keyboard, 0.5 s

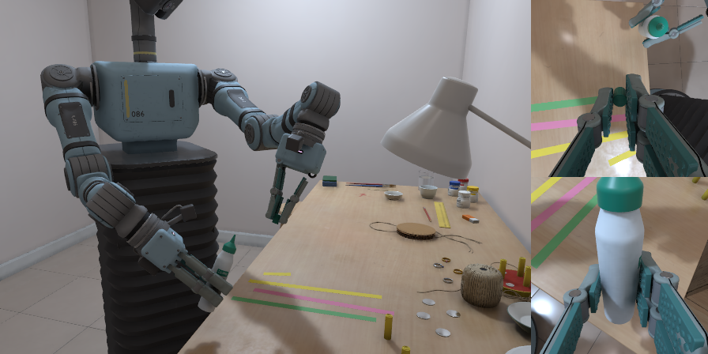R -90 344 657, 72 69 8, 23 -14 -96, 29. L 26 229 732, -35 90 -25, -90 -25 36, 12. Camera 1183, 0 21 98, 100 0 0

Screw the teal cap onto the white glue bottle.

R> x2 L> a56 r15 s36 k1 e6 l1 x3
